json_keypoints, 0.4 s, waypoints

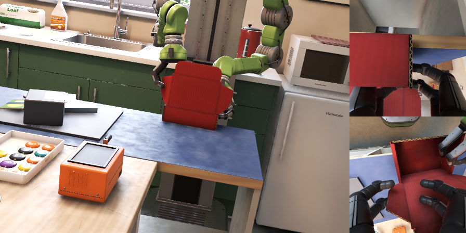R 474 -87 115, 22 16 -96, 5 98 17, 47, tips 18 -32 131, 18 32 130, -18 31 130, -18 -33 131. L 454 78 43, 85 2 -53, -2 100 -1, 5, tips 19 9 129, 18 -12 129, -18 -6 130, -18 4 130. Base. Camera 1889 55 452, -95 -8 -29, -13 98 14
{"right": {"points": [447.5, -106.0, 230.0, 472.7, -120.5, 108.8, 476.0, -54.1, 120.3], "thumb": [18.4, -31.9, 130.7], "index": [18.4, 31.6, 130.4], "middle": [-18.4, 31.0, 130.1], "ring": [-18.4, -32.5, 131.0]}, "left": {"points": [351.6, 75.6, 105.9, 453.3, 90.0, 42.7, 453.9, 65.4, 42.8], "thumb": [18.8, 8.8, 128.6], "index": [18.4, -11.9, 128.8], "middle": [-18.4, -5.6, 129.8], "ring": [-18.4, 4.0, 129.6]}, "base": [0.0, 0.0, 0.000]}

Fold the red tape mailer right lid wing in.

{"right": {"points": [435.0, -72.4, 226.1, 457.4, -90.7, 104.8, 470.7, -25.1, 116.4], "thumb": [18.4, -31.3, 130.6], "index": [18.4, 32.6, 130.8], "middle": [-18.4, 32.5, 130.8], "ring": [-18.4, -30.9, 129.9]}, "left": {"points": [352.4, 76.5, 93.5, 453.8, 89.3, 29.8, 454.4, 69.4, 29.8], "thumb": [18.6, -7.9, 116.6], "index": [18.4, 14.5, 109.9], "middle": [-18.4, 21.5, 107.4], "ring": [-18.4, -22.4, 105.9]}, "base": [0.1, 0.0, 0.000]}
